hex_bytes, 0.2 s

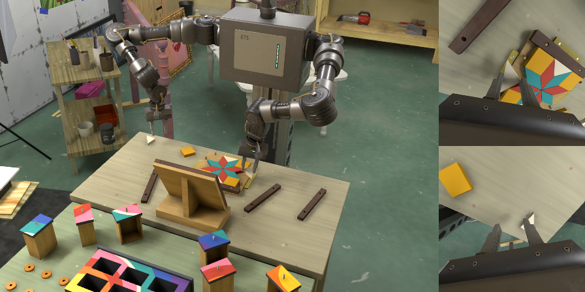R -265 1060 1724, 0 100 -1, -95 0 -31, 47. L 122 1061 1447, -13 99 5, -99 -13 9, 36. Base. Camera 1948, 0 55 84, 100 -1 0

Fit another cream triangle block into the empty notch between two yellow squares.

6FB9188668187DD8D993578F90284F7DD80CA52B62800800800
